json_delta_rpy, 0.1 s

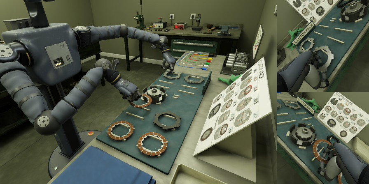R 503 39 66, -4 12 -99, 98 18 -1, 6, tips 18 32 107, 19 61 109, 7 44 66, -10 41 59, -21 41 54. L 531 518 29, -14 -3 -99, -89 45 12, 21, tips 16 -22 106, 17 -72 107, 6 -44 74, -10 -40 66, -21 -39 59. Base. Camera 856 -522 513, -41 75 -52, 89 45 -6

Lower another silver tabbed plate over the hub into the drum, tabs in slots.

{"right": {"position": {"x": 3.1, "y": 23.5, "z": 3.3}, "rotation": {"roll": -0.4, "pitch": 0.4, "yaw": -0.5}, "grip": 0.00}, "left": {"grip": 0.22}}
